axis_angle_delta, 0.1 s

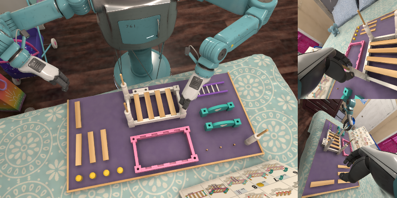R 489 -341 264, 1 0 -100, 54 84 0, 32, tips 15 24 124, 24 70 125, 6 70 125. L 601 118 174, 0 0 -100, -77 64 0, 16, tips 15 -30 124, 24 -61 125, 7 -62 125. Base. Camera 916 -65 876, -45 5 -89, 18 98 -3

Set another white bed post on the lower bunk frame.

right position: 0.0 0.0 0.0; gripper: 3.1; thumb: 0.0 0.0 0.0; index: 0.0 0.0 0.0; middle: 0.0 0.0 0.0
left position: 0.0 0.0 -0.5; gripper: 0.1; thumb: 0.2 -1.5 -0.5; index: -0.2 0.9 -0.3; middle: 0.0 0.7 -0.3
